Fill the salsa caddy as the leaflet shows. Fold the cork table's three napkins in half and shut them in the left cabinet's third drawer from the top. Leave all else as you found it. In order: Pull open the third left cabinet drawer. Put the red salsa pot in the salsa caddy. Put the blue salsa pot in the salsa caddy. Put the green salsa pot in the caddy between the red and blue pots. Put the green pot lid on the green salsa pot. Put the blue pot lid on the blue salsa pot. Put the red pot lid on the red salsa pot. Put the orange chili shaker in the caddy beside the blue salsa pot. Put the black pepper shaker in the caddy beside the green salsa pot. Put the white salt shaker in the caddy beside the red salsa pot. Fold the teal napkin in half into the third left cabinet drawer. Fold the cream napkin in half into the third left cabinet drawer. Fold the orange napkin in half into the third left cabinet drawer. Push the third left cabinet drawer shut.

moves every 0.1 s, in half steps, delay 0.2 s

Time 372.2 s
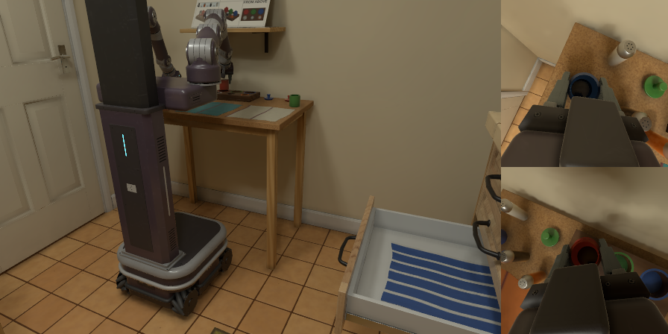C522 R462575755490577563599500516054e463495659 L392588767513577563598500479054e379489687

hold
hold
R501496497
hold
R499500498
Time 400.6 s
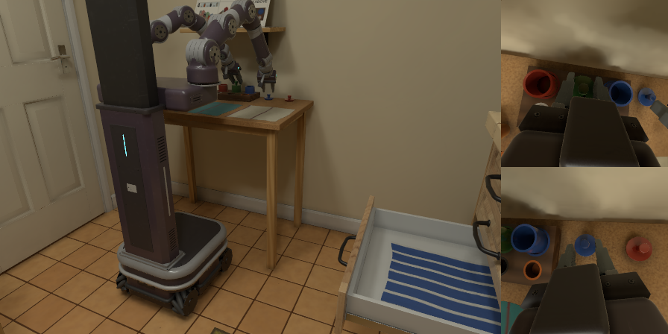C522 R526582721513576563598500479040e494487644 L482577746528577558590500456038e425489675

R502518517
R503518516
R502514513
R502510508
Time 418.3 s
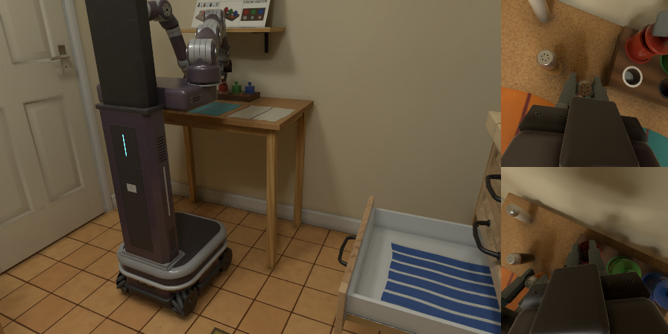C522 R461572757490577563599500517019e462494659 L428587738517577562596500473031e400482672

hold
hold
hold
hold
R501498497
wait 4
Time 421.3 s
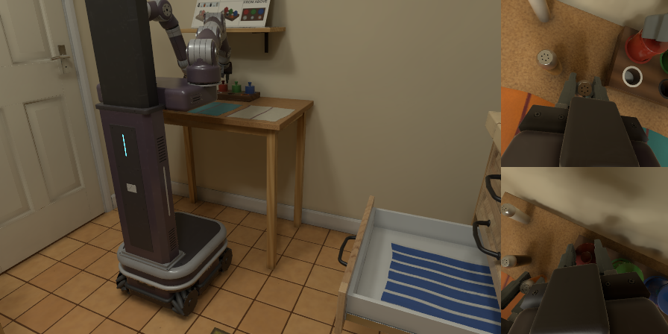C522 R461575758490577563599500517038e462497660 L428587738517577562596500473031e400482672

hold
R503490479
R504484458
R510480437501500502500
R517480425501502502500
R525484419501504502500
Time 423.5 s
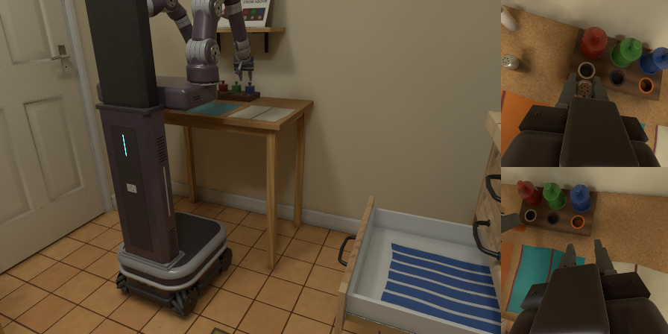C522 R497562693508576564599500487038e476460623 L450575729523577560593500464031e409474665

R557482434498522501500 L552496479500512500500
R560482435498526501500 L553498481499512498500
R560480435499528498500 L553498481499512498500
R560482435499528498500 L554496483500512500500
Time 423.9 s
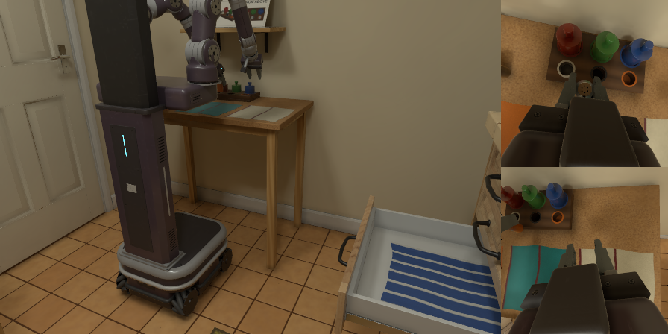C522 R509558679516576562597501474038e478455614 L462575725528577558590501456031e414475663

R559484438500528500500 L554496483500512500500
R549486450500522500500 L556498486500512500500
R533490464499516498500 L555498489501510497500
R518492482 L556498495501510497500
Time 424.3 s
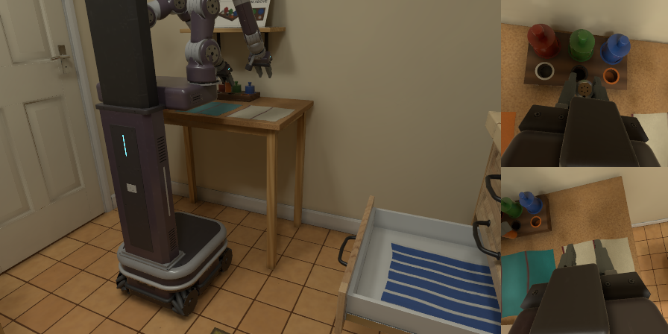C522 R521555666528576558590501456038e478453606 L473575721533577555586500449031e420476663

L554498501500508500500
L554502505500508500500
L553502508501508497500
L542500509501506497500
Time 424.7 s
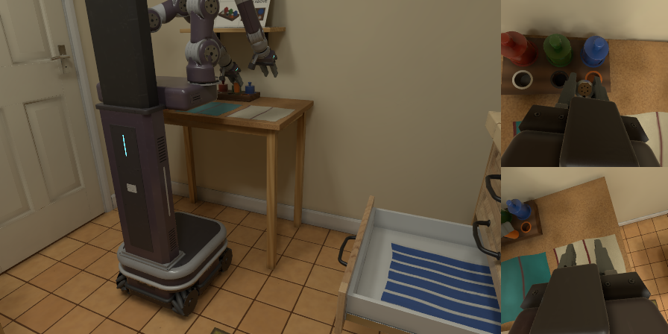C522 R526554661532576556586500449038e479452604 L485575720536577553582500443031e426480663

R496498497 L527498505500504500500
L512496503
hold
hold
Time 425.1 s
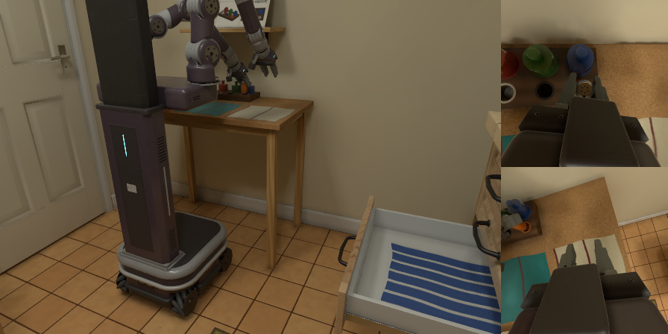C522 R526554661532576556586500449038e478452604 L495577722539577551580500440031e430484664

hold
L497498499
hold
hold
R496498500
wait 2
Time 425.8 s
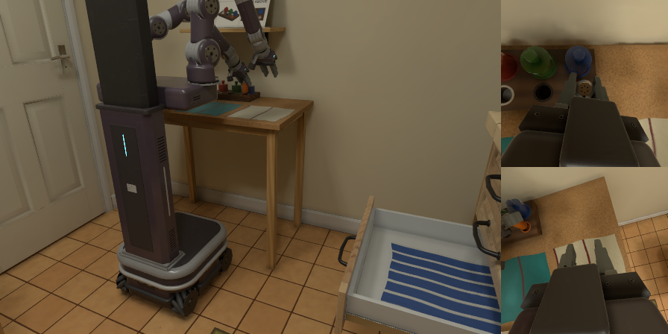C522 R526554661532576556586500449038e478452604 L495576722539577551579500439031e430484664

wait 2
L496502500
L494504501
L494506501
L493506499
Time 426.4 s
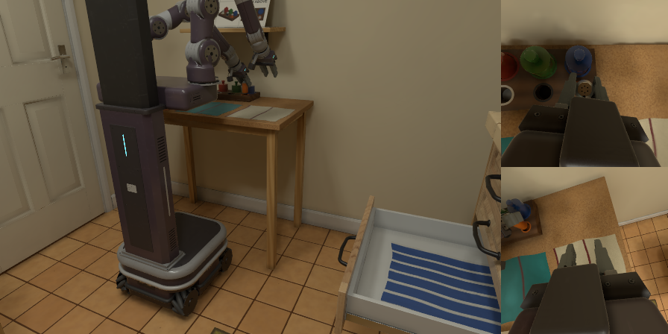C522 R526554661532576556586500449038e478452604 L495577722539577551580500439031e430485664

L495506498
L497506499
L497510499
L497510499
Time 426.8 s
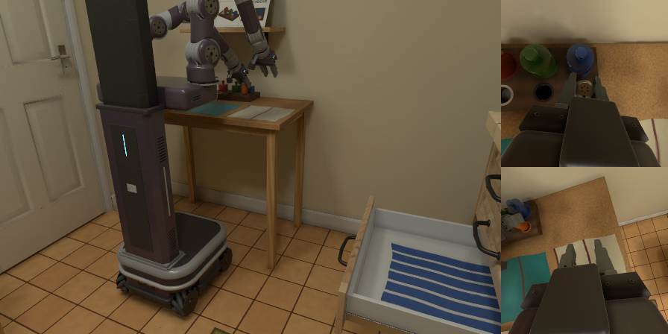C522 R526554662532576556586500449038e478452604 L495579722539577551579500439031e430485665

L497508499
L497506499
L497508499
L497508499
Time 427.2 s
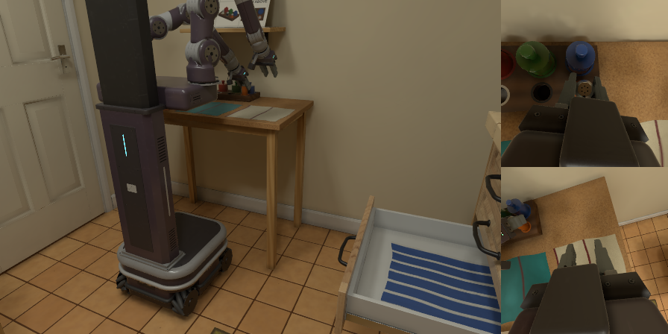C522 R526554662532576556586500449038e478452604 L495581723539577551579500439031e431487665

L497508499
L497508499
L497508499
L497508499
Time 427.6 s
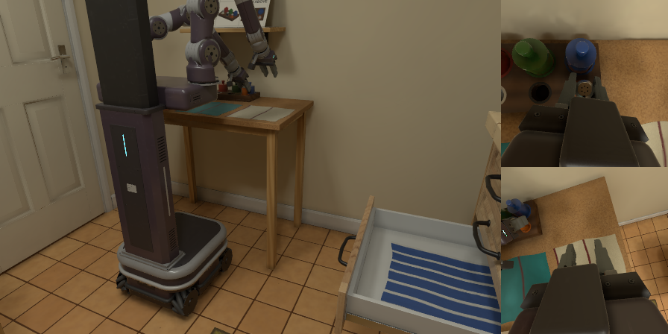C522 R526554662532576556586500449038e478452604 L495583723539577551580500439031e431489666

L497506499
L497498499
hold
hold
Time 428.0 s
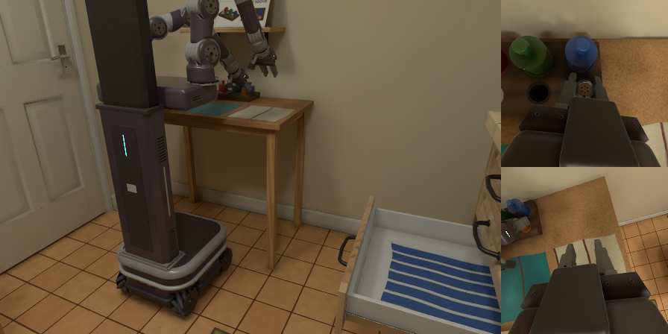C522 R526554661533576556586500449038e478452604 L495585723539577551580500439031e432490666

hold
hold
hold
L497498499500500500520
hold
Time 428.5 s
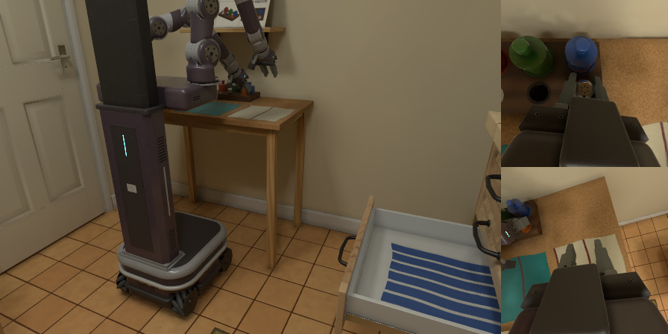C522 R526554661532576556586500449038e478452604 L495585723539577551579500439031e432490666

hold
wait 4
L496498500
hold
hold
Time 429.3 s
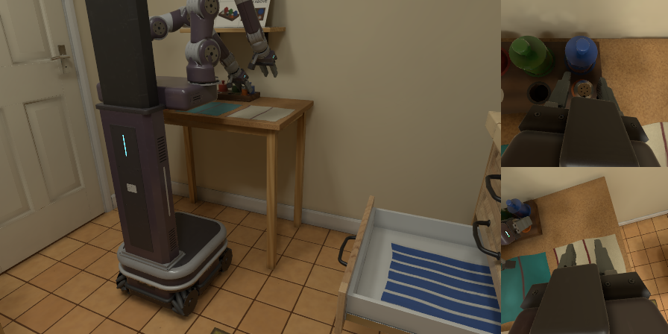C522 R526554662532576556586500449038e478452604 L494585723539577551579500439051e432490666

L496496497
L493482490
L487466482
L477448471
L468442467
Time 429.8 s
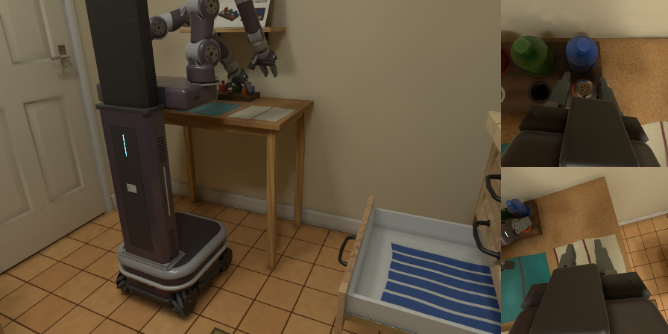C522 R526554662532577556586500449038e478452604 L494583722539577551579500439051e431489665

L448458472500494500500
L428484480500488500500
L415496495500486500500
L413498504500486500500
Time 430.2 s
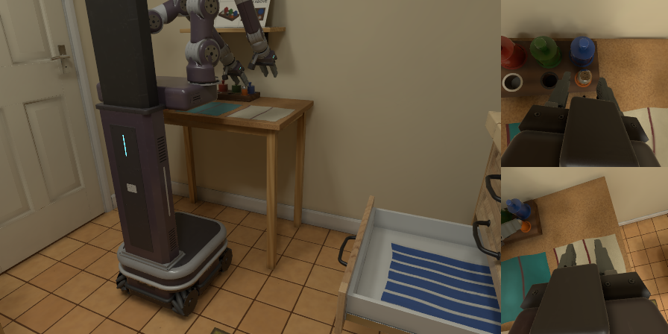C522 R526554661532576556586500449038e478452604 L488573716538576552580500440051e426478660

L413500513500488500500
L415500517498488501500
L415502521498488501500
L417500527500488500500
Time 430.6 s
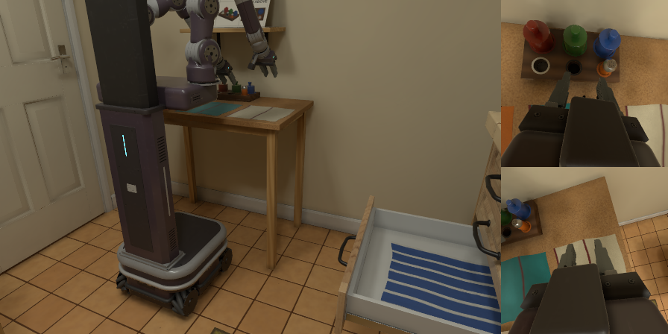C522 R526554662532577556586500450038e478452604 L471572717534576556585500448051e417473659

L417500531500486500500
L419502535500484500503
L420502537500482500500
L422504536500482500500
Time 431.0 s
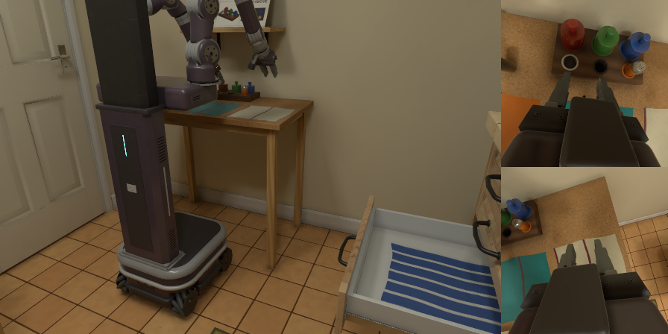C522 R526554662532576556586500450038e478452604 L454572722529576558590499456051e409471661

L422504536501482502500
L422504536501480502500
L422506536500482500500
L423506538500482500500
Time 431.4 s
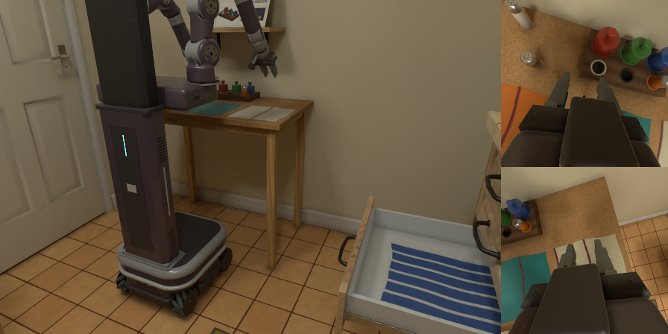C522 R526554662532576556586500450038e478452604 L438573730522576561594499467054e402471665

L424506537501482502500
L427508533501482502500
L440506527500486500500
L458504518500490500500
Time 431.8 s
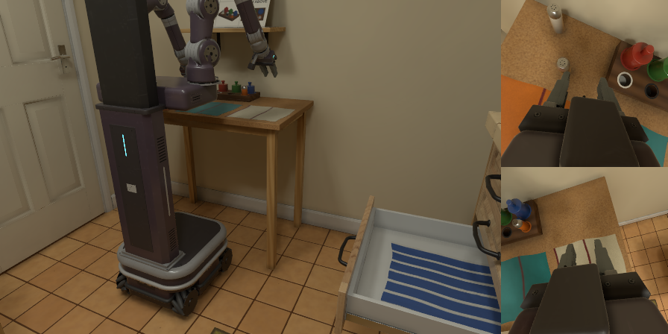C522 R526554662532576556586500450038e478452604 L422575738514577563598499480054e396472669

L478500509
hold
hold
hold
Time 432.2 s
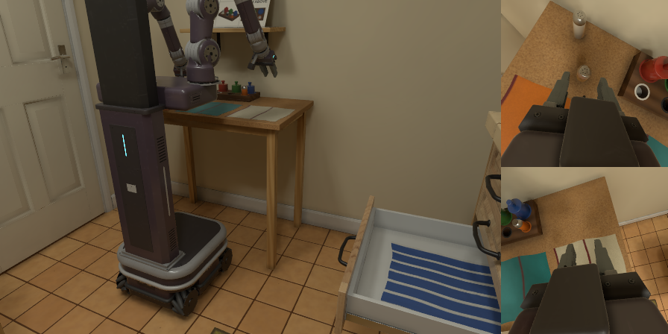C522 R526554662533576556586500449038e478452604 L413576742509577564599499487054e392473672

hold
hold
L501500497
hold
hold
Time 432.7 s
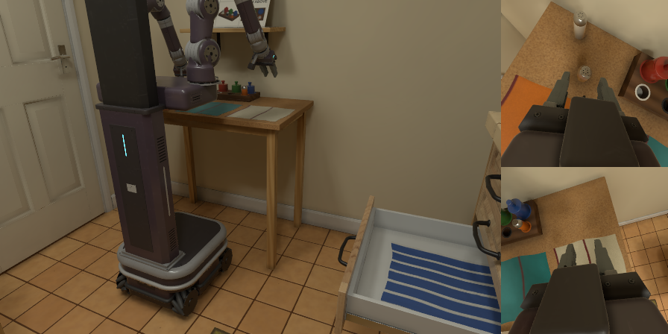C522 R526554662533576556586500449038e478452604 L413576742509577564599499487054e392473672

hold
L500504504
L501510511
L502518517
L501522520
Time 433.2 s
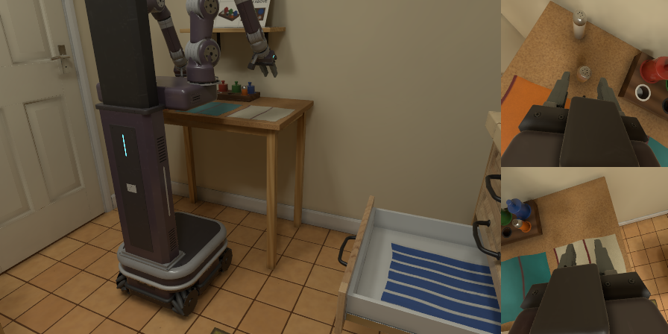C522 R526554662533576556586500449038e478452604 L413577743509577564599499487054e393473672

L502524521
L502524523501500502500
L502524523
L503524521
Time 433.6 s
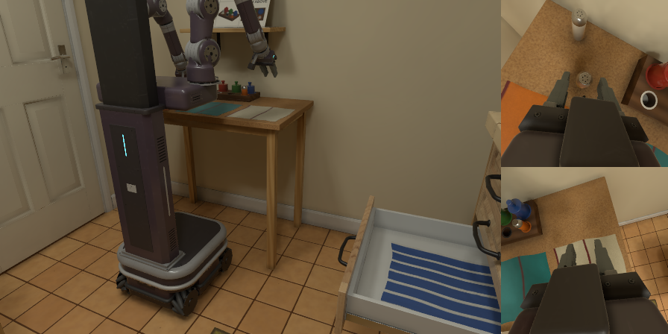C522 R526554662533576556586500449038e478452604 L414582748509577564599499487054e394478676

L501518515
L501510511
L500504504
L500500500500498500500
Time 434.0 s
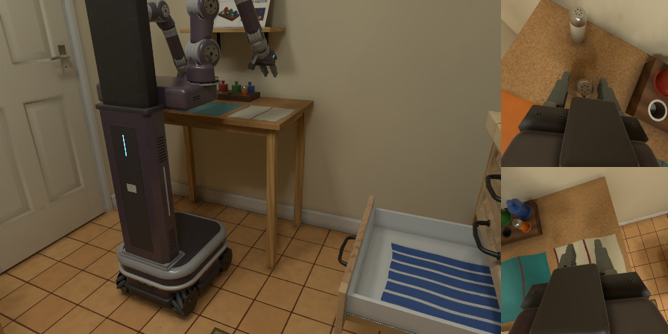C522 R526554662533576556586500449038e478452604 L414587752508577564599500487054e395483681

hold
hold
L497498499500500500496
hold
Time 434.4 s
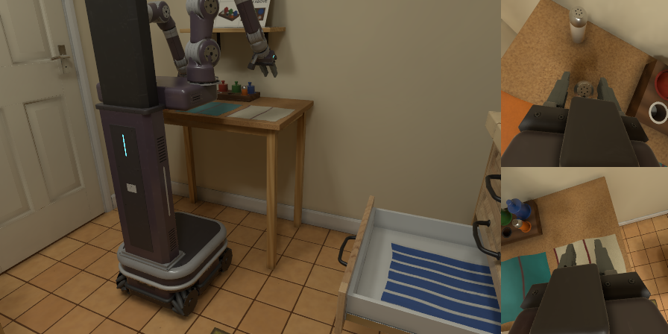C522 R526554662533576556586500449038e478452604 L414588752507577564599500488054e395484681

L499498498502500499496
hold
L499498498500500500496
hold
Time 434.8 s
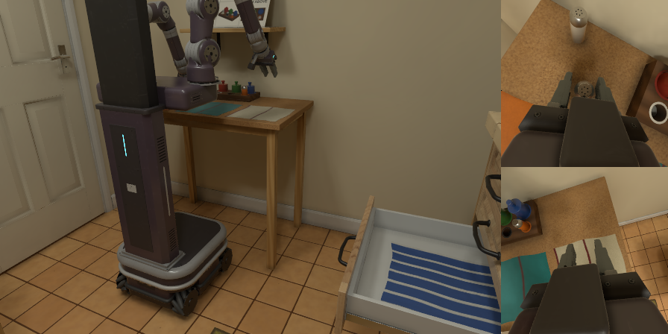C522 R526554662533576556586500449038e478452604 L414588752508576564599500488046e395484681

L499498498500500500496
hold
L499498498500500500496
hold
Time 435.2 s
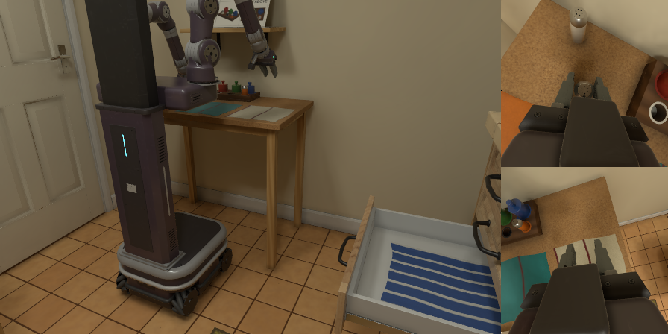C522 R526554662533576556586500449038e478452604 L414587752508576564599500488038e395484681

L497498499500500500496
hold
L499498498500500500496
hold
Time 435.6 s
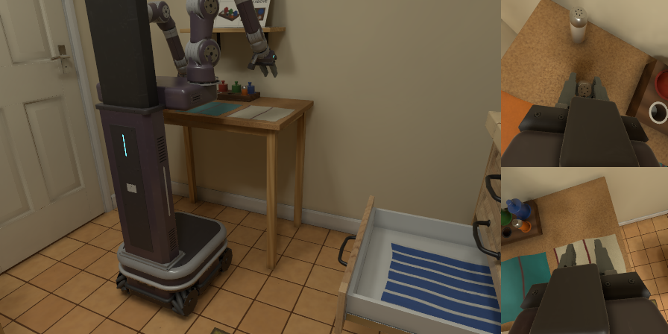C522 R526554662533576556586500449038e478452604 L414588752507577564599500488032e395484681

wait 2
L500482500500502500500
L503464496
L514450491499504498500
L530448483499508498500
